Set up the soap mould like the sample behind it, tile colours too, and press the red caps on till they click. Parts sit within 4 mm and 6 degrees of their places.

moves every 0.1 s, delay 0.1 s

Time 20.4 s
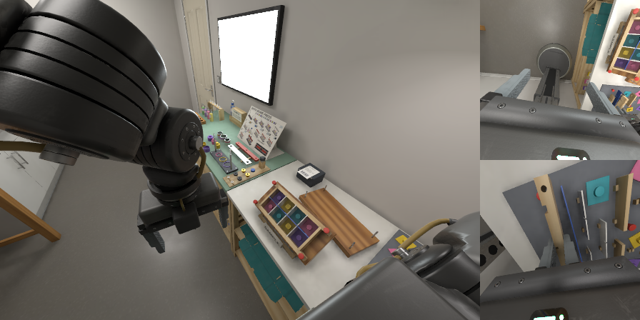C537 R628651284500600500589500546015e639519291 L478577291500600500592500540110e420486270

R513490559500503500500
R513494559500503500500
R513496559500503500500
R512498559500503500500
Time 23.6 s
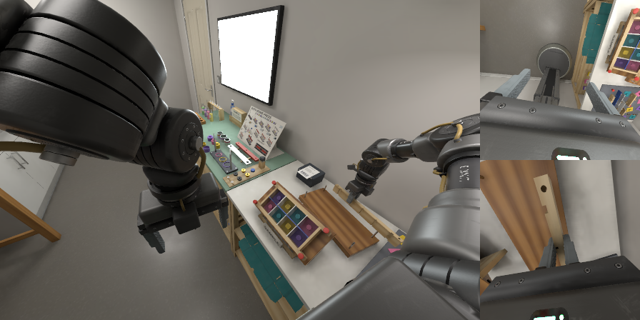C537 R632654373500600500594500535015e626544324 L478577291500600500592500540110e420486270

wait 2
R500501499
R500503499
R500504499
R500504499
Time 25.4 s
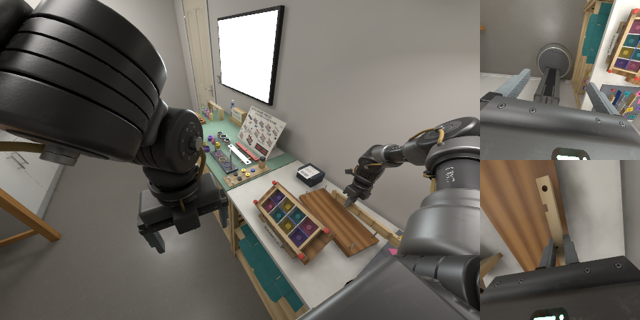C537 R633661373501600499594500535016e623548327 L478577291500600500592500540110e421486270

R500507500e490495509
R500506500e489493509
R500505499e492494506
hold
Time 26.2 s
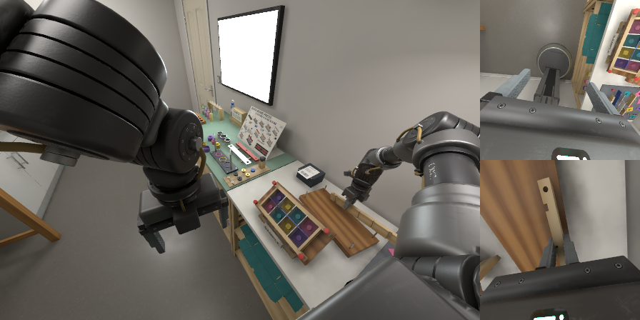C537 R633664373501600498594500535015e618546332 L478577291500600500592500540110e421486270

hold
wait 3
R501501498
hold
hold
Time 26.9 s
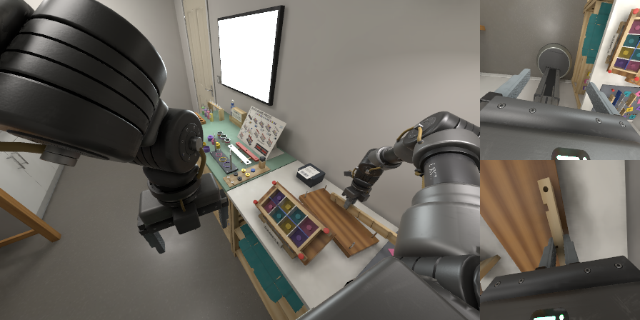C537 R633663372501600499594500535015e618546332 L478577291500600500592500540110e421486270

hold
R500492499
R500483499
R500476500
R500476500
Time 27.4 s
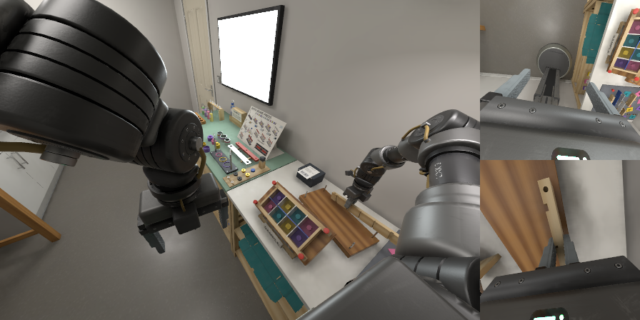C537 R632660372500600500594500535015e620541329 L478577291500600500592500540110e420486269

R499483500
R499492500
hold
hold
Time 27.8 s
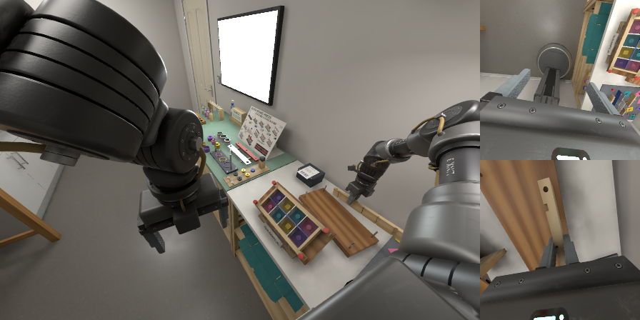C537 R633654372500600500594500535015e621539328 L478577291500600500592500540110e421486270

hold
R500494499
R499487499
R499480500
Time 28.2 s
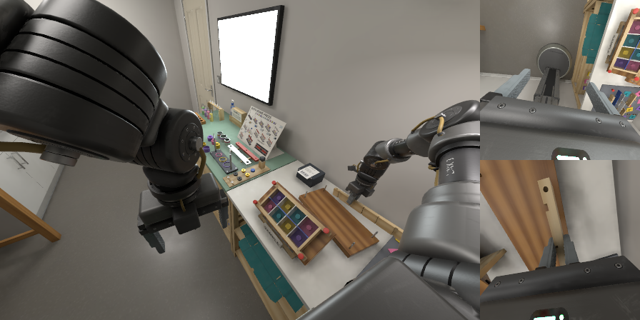C537 R633654372500600500594500535015e621537327 L478577291500600500592500540110e420486270

R500477500500500500500
R500484501506500502500
R500496501512501505500e524498474
R500511501514501506500
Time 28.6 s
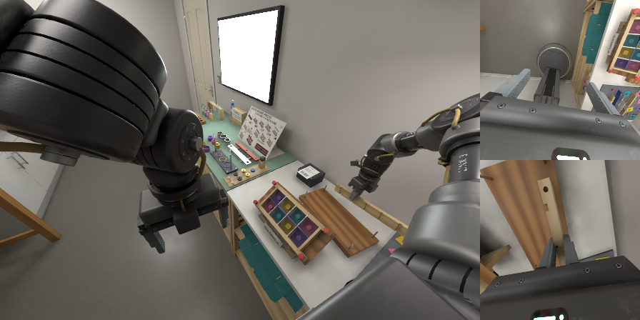C537 R633647373499600505594500535015e626533321 L478577291500600500592500540110e421486269

R500519501512500505500
R500519501508500503500
R499513501
R499506501
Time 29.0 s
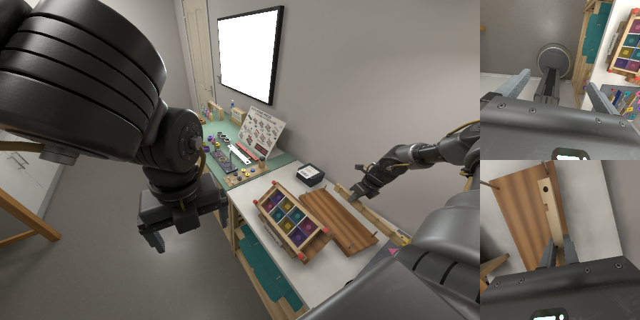C537 R632653373492598519594501534015e632539316 L478577291500600500592500540110e420486270

hold
hold
hold
hold
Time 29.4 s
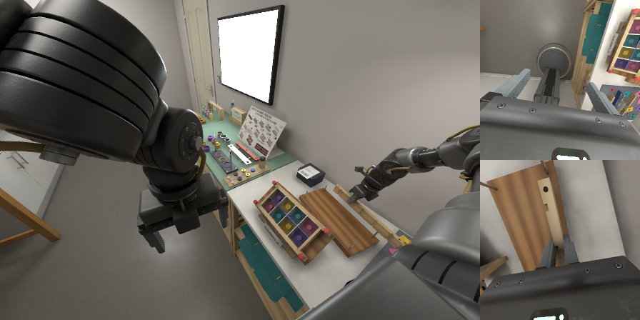C537 R633654373492598519594501534015e632540316 L478577291500600500592500540110e421486270

hold
hold
R499501500
R499504499
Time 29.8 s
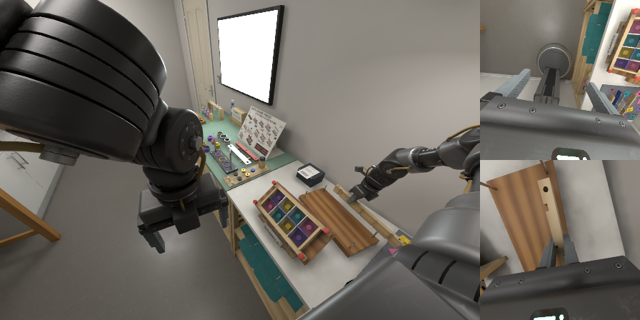C537 R633654373492598519594501534015e632540316 L478577291500600500592500540110e420486269

R500506499
R500506499
R500506499
R500507500
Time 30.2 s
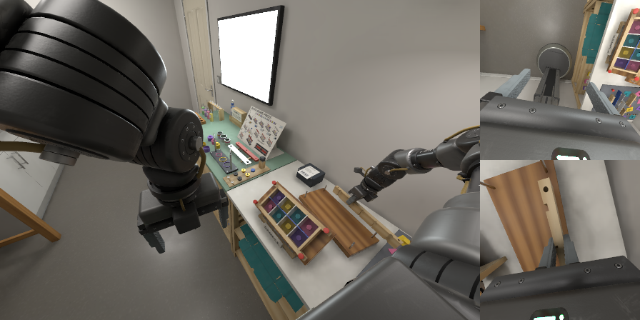C537 R633656373493598518594501534015e631541317 L478577291500600500592500540110e420486270

R500508500
R500508500
R501509499502500501500
R502509499
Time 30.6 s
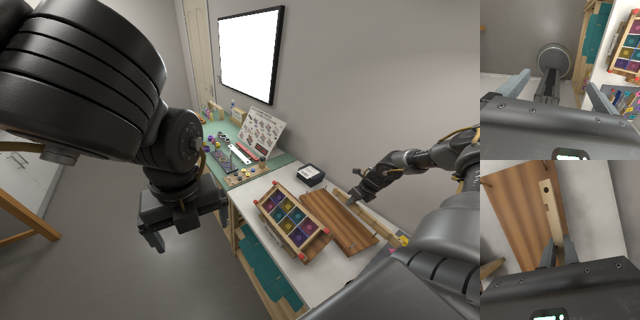C537 R633658373493598518594500534016e631543318 L478577291500600500592500540110e421486270

R502508498
R500507499
R499507500
R499507500
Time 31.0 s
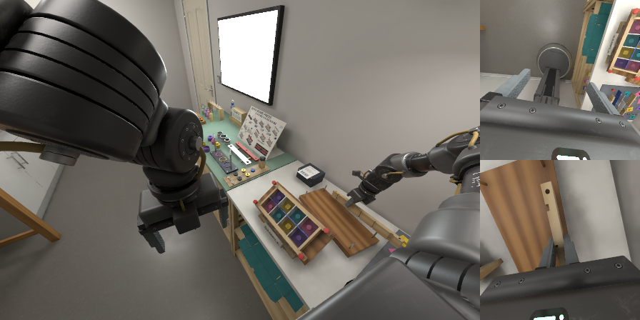C537 R633661373493598518594500534016e631545319 L478577291500600500592500540110e421486270

R500507500
R500508500
R500508500
R500499500500500500500
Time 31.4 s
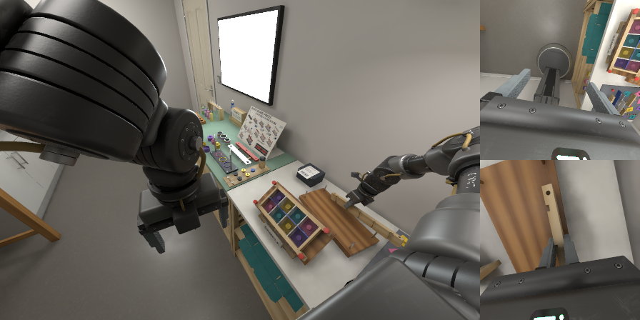C537 R633663373493598518594500535016e631547320 L478577291500600500592500540110e421486270

hold
hold
R501500500500500500500
hold
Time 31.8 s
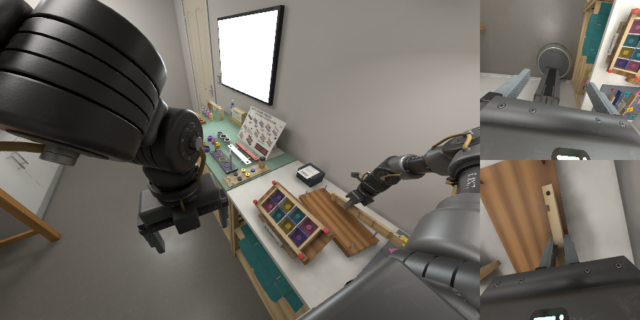C537 R632663373493598518594501534016e631546319 L478577291500600500592500540110e420486269

hold
hold
R500501500501500500500
R500504500
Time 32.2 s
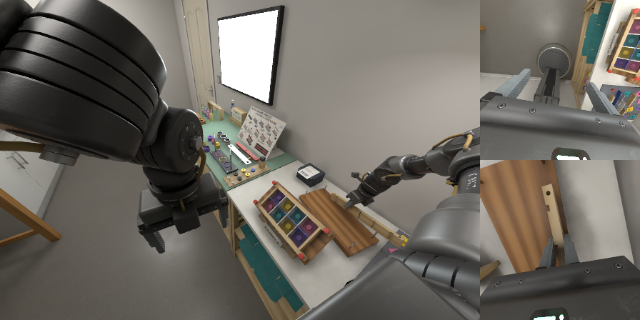C537 R633663373493598518594500534016e631546319 L478577291500600500592500540110e420486270

R500506500
R500508500
R500500501500500500500
R500500500500500501500
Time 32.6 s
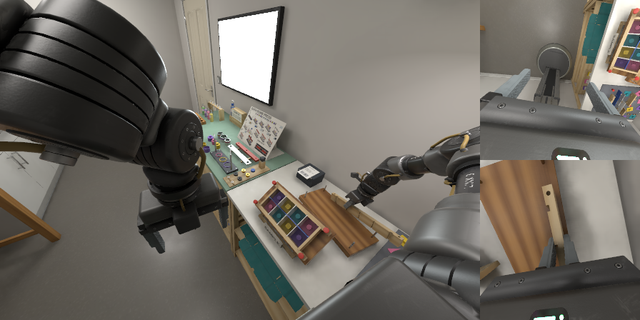C537 R633663374494598519594499535016e631547320 L478577291500600500592500540110e421486270

hold
hold
hold
R500500499
